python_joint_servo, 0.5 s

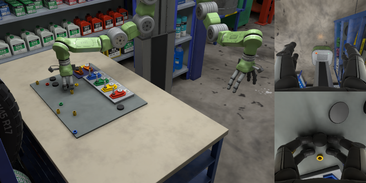R joints 96 8 51 41 138 122 -123, 29 -688 7, 0 0 -100, -96 27 0, 33, tips 18 -25 130, 18 24 130, -18 22 129, -18 -22 129. L joints -15 32 17 62 122 146 -133, 601 57 76, 0 0 -100, 0 -100 0, 126, tips 18 74 147, 18 -74 147, -18 -74 147, -18 74 147. Torso joints 747. Base. Camera 1335 -1005 826, -72 42 -55, 51 86 -1
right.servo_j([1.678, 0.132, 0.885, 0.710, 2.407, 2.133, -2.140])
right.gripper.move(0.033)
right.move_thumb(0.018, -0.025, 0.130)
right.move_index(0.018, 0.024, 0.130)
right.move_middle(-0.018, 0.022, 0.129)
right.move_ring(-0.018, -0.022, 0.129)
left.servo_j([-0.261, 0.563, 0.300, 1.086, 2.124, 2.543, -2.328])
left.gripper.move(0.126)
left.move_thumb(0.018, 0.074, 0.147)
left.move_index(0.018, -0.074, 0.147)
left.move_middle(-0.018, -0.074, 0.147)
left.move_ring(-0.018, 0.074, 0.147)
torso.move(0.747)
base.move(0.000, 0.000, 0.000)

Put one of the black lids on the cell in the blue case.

right.servo_j([1.684, -0.080, 1.179, 0.770, 2.250, 2.376, -2.318])
right.gripper.move(0.016)
right.move_thumb(0.018, -0.019, 0.129)
right.move_index(0.018, 0.016, 0.128)
right.move_middle(-0.018, 0.016, 0.128)
right.move_ring(-0.018, -0.016, 0.128)
left.servo_j([-0.260, 0.562, 0.300, 1.086, 2.125, 2.543, -2.329])
